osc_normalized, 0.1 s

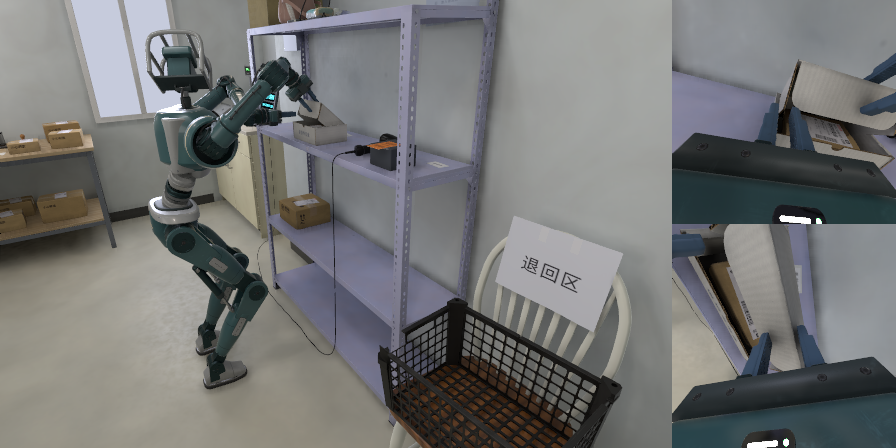R 538 -63 1176, 63 -2 -78, 78 -1 63, 37. L 496 63 1131, 100 -1 -4, -1 -100 4, 16. Base. Camera -317 -1678 1406, 47 79 -40, 85 -52 -3

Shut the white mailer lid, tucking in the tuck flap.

[-0.021, 0.002, -0.034, 0.002, -0.064, -0.008, 0.38, -0.004, 0.016, 0.008, 0.012, 0.035, -0.028, 0.70, 0.000, 0.000, 0.000]
